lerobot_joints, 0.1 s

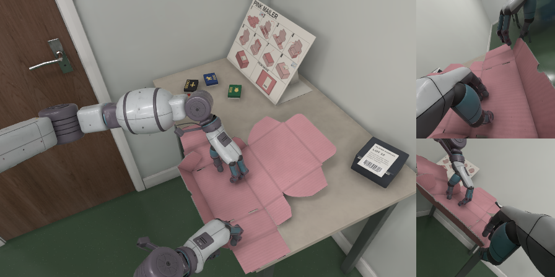R joints 67 50 -64 138 1 -84 74, 606 -119 48, 34 1 -94, 94 1 34, 31, tips 21 33 153, 30 84 154, 6 84 154. L joints 88 35 -60 84 87 -68 -43, 789 73 24, 1 0 -100, -16 99 0, 39, tips 21 -28 154, 30 -88 155, 6 -88 155. Torso joints 392. Base. Camera 390 -424 864, 39 57 -72, 78 -62 -7
{"right_j1.pos": 66.9, "right_j2.pos": 50.5, "right_j3.pos": -63.7, "right_j4.pos": 137.6, "right_j5.pos": 0.6, "right_j6.pos": -83.7, "right_j7.pos": 73.5, "right_grip.pos": 26, "right_thumb_x.pos": 21.2, "right_thumb_y.pos": 32.5, "right_thumb_z.pos": 153.0, "right_index_x.pos": 29.6, "right_index_y.pos": 83.6, "right_index_z.pos": 154.2, "right_middle_x.pos": 5.7, "right_middle_y.pos": 84.2, "right_middle_z.pos": 154.4, "left_j1.pos": 88.5, "left_j2.pos": 34.7, "left_j3.pos": -60.3, "left_j4.pos": 84.5, "left_j5.pos": 87.2, "left_j6.pos": -67.8, "left_j7.pos": -42.8, "left_grip.pos": 33, "left_thumb_x.pos": 21.1, "left_thumb_y.pos": -28.3, "left_thumb_z.pos": 153.5, "left_index_x.pos": 29.9, "left_index_y.pos": -88.1, "left_index_z.pos": 154.6, "left_middle_x.pos": 6.0, "left_middle_y.pos": -87.6, "left_middle_z.pos": 154.8, "t1.pos": 391.7, "forward.pos": 0.0, "left.pos": 0.0, "turn_left.pos": 0.0}

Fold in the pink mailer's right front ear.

{"right_j1.pos": 67.0, "right_j2.pos": 50.3, "right_j3.pos": -63.7, "right_j4.pos": 137.3, "right_j5.pos": 0.8, "right_j6.pos": -83.5, "right_j7.pos": 73.4, "right_grip.pos": 26, "right_thumb_x.pos": 21.3, "right_thumb_y.pos": 32.2, "right_thumb_z.pos": 153.0, "right_index_x.pos": 29.6, "right_index_y.pos": 83.8, "right_index_z.pos": 154.3, "right_middle_x.pos": 5.7, "right_middle_y.pos": 84.7, "right_middle_z.pos": 154.5, "left_j1.pos": 87.5, "left_j2.pos": 34.7, "left_j3.pos": -60.1, "left_j4.pos": 84.0, "left_j5.pos": 87.7, "left_j6.pos": -66.8, "left_j7.pos": -43.9, "left_grip.pos": 33, "left_thumb_x.pos": 21.6, "left_thumb_y.pos": -28.7, "left_thumb_z.pos": 153.2, "left_index_x.pos": 29.8, "left_index_y.pos": -87.5, "left_index_z.pos": 154.6, "left_middle_x.pos": 6.0, "left_middle_y.pos": -87.0, "left_middle_z.pos": 154.5, "t1.pos": 391.2, "forward.pos": 0.2, "left.pos": 0.0, "turn_left.pos": 0.0}
